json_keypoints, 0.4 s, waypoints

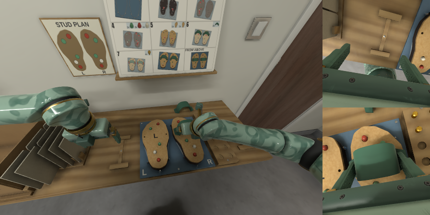R 504 -132 64, 57 8 -82, 15 -99 0, 88. L 386 221 138, 14 1 -99, 14 -99 1, 110. Base. Head 0 43. Camera 176 0 506, 74 0 -68, 0 -100 0
{"right": {"points": [435.1, -141.8, 161.5, 495.9, -78.0, 63.6, 511.9, -185.1, 63.7]}, "left": {"points": [368.5, 220.1, 257.2, 395.0, 157.3, 139.0, 376.2, 285.6, 137.8]}, "base": [0.0, 0.0, 0.000], "head": [0.000, 0.743]}

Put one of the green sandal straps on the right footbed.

{"right": {"points": [435.4, -141.9, 155.6, 496.6, -82.9, 57.6, 511.2, -180.3, 57.7]}, "left": {"points": [369.9, 220.2, 256.7, 395.5, 157.1, 138.5, 376.3, 285.6, 137.1]}, "base": [-0.1, -0.2, -0.001], "head": [-0.019, 0.751]}
